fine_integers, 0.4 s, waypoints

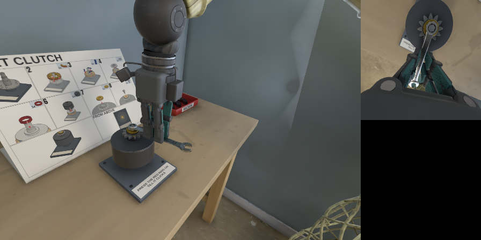R 779 -254 149, 0 -1 -100, -58 -81 1, 13. Camera 804 76 375, -20 -84 -50, -98 18 10
77853,-25377,14916,29846,-9581,67,1290

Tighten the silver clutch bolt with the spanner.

78006,-25164,14892,29713,-10109,-11,0
